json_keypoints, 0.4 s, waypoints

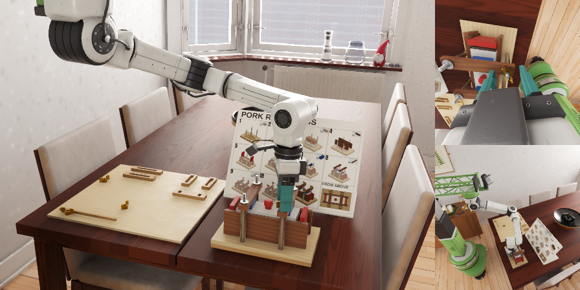R 637 -344 165, 0 0 -100, -82 -57 0, 52. Base. Camera -343 -820 694, 77 54 -33, 58 -82 2
{"arm": {"points": [636.9, -343.7, 284.6, 666.4, -323.4, 164.6, 607.4, -364.0, 164.6]}, "base": [0.0, 0.0, 0.000]}

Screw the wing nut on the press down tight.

{"arm": {"points": [637.1, -343.8, 285.2, 645.5, -338.0, 165.2, 628.6, -349.6, 165.2]}}
